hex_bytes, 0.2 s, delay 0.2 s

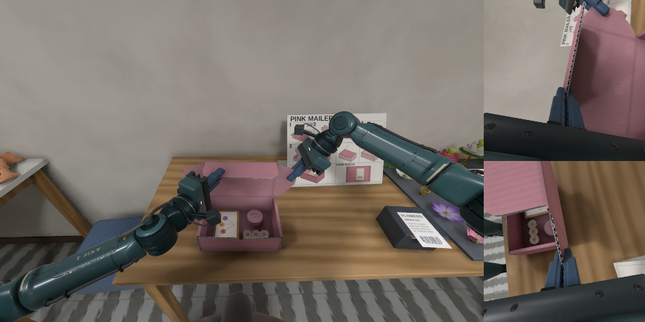R 156 384 433, -53 85 0, -1 0 100, 2. L -60 327 380, 50 0 86, 0 100 0, 2. Base. Camera 558, 0 60 80, 100 0 0

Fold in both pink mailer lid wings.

800800800800800800FFF7F177C80457080668BFF1800800800
